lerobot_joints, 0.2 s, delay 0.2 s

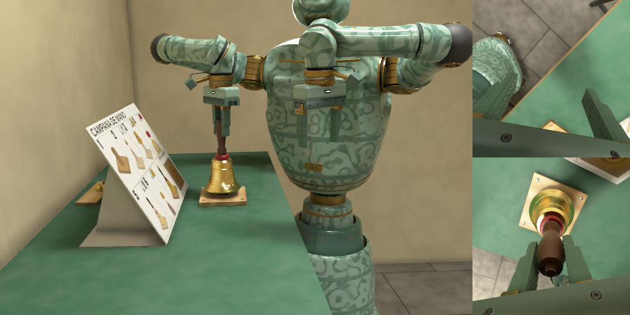R joints 123 43 -101 119 -108 104 -114, 434 -167 196, 1 -1 -100, -42 -91 0, 29. L joints 119 31 -97 92 142 -112 -23, 527 143 217, -1 0 -100, 87 -50 -1, 80. Torso joints 254. Base. Camera 1435 455 417, -84 -48 -24, -49 87 -2
{"right_j1.pos": 123.1, "right_j2.pos": 43.1, "right_j3.pos": -101.3, "right_j4.pos": 118.7, "right_j5.pos": -107.6, "right_j6.pos": 103.9, "right_j7.pos": -114.2, "right_grip.pos": 26, "left_j1.pos": 118.6, "left_j2.pos": 31.1, "left_j3.pos": -97.3, "left_j4.pos": 92.0, "left_j5.pos": 141.8, "left_j6.pos": -112.0, "left_j7.pos": -23.1, "left_grip.pos": 73, "t1.pos": 253.7, "forward.pos": 0.0, "left.pos": 0.0, "turn_left.pos": 0.0}

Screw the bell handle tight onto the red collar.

{"right_j1.pos": 120.7, "right_j2.pos": 43.3, "right_j3.pos": -98.6, "right_j4.pos": 118.8, "right_j5.pos": -109.8, "right_j6.pos": 106.6, "right_j7.pos": -81.2, "right_grip.pos": 20, "left_j1.pos": 118.6, "left_j2.pos": 31.1, "left_j3.pos": -97.3, "left_j4.pos": 92.0, "left_j5.pos": 141.8, "left_j6.pos": -112.0, "left_j7.pos": -23.1, "left_grip.pos": 73, "t1.pos": 253.7, "forward.pos": 0.0, "left.pos": 0.0, "turn_left.pos": 0.0}
